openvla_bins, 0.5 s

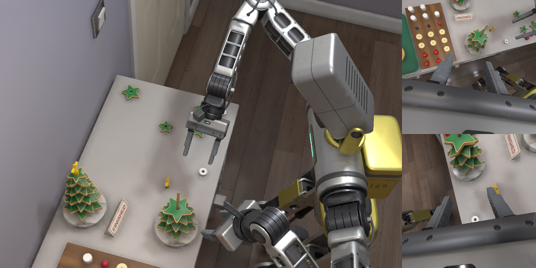R -7 62 1637, -27 92 27, -94 -32 14, 64. L 34 205 1312, -48 11 87, 66 -61 44, 55. Base. Camera 1564, 6 -55 -84

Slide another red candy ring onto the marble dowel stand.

153 71 202 140 132 125 132 128 128 128 128 128 128 128 128 128 128
